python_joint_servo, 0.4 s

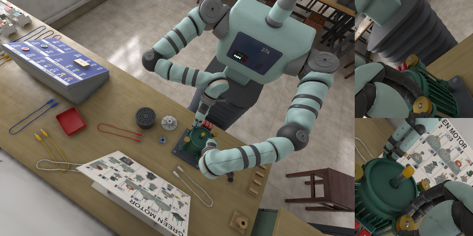R joints 60 35 -68 130 78 -132 142, 370 -46 975, 0 0 -100, 100 0 0, 20, tips 13 23 105, 20 55 105, 5 55 105. L joints 79 22 -68 55 157 -129 -70, 466 50 975, 0 0 -100, 97 25 0, 21, tips 13 -22 105, 20 -56 105, 5 -56 105. Torso joints 314. Base. Camera 748 -48 1659, -45 -11 -89, -51 85 15
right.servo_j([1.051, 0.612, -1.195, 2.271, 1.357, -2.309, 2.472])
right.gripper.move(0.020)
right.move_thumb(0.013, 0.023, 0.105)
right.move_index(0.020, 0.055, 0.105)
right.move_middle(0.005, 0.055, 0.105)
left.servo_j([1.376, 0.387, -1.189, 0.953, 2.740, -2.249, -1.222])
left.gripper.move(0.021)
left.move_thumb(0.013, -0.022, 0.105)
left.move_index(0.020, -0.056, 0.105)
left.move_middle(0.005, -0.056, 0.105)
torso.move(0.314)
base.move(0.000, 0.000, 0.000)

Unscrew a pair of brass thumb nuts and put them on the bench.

right.servo_j([0.967, 0.822, -1.092, 2.285, 1.147, -1.523, 1.335])
right.gripper.move(0.003)
right.move_thumb(0.014, 0.038, 0.100)
right.move_index(0.019, 0.049, 0.103)
right.move_middle(0.005, 0.050, 0.103)
left.servo_j([1.234, 0.608, -1.094, 1.298, 2.430, -1.667, -0.855])
left.gripper.move(0.003)
left.move_thumb(0.015, -0.040, 0.099)
left.move_index(0.019, -0.048, 0.102)
left.move_middle(0.005, -0.049, 0.102)
